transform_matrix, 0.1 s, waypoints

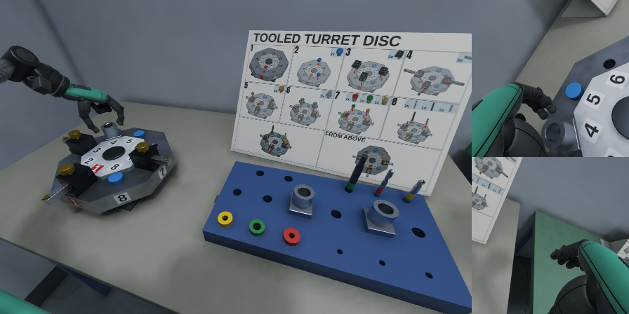R 372 -400 306, 0 1 -100, 90 -43 0, 96, tips 15 -12 123, 21 106 124, 4 106 125, -13 107 122, -28 104 102. L 545 577 85, 1 3 -100, -87 50 1, 53, tips 15 -13 124, 24 -81 125, 6 -81 125, -10 -40 66, -22 -39 59. Base. Head 17 32. Camera 152 27 387, 72 25 -64, 29 -96 -4
right matrix: 0.426 0.905 -0.001 0.372 0.905 -0.426 0.007 -0.400 0.006 -0.004 -1.000 0.306; gripper: 0.096; thumb: 0.015 -0.012 0.123; index: 0.021 0.106 0.124; middle: 0.004 0.106 0.125; ring: -0.013 0.107 0.122; little: -0.028 0.104 0.102
left matrix: -0.501 -0.866 0.005 0.545 -0.865 0.501 0.029 0.577 -0.027 0.010 -1.000 0.085; gripper: 0.053; thumb: 0.015 -0.013 0.124; index: 0.024 -0.081 0.125; middle: 0.006 -0.081 0.125; ring: -0.010 -0.040 0.066; little: -0.022 -0.039 0.059
base: 0.000 0.000 0.000
head: 0.300 0.555

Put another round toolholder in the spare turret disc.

right matrix: 0.426 0.905 -0.002 0.372 0.905 -0.426 0.006 -0.401 0.004 -0.004 -1.000 0.307
left matrix: -0.503 -0.864 0.011 0.542 -0.863 0.503 0.035 0.553 -0.036 0.008 -0.999 0.120; gripper: 0.054; thumb: 0.015 -0.014 0.124; ring: -0.010 -0.041 0.066; little: -0.021 -0.039 0.060
head: 0.285 0.557
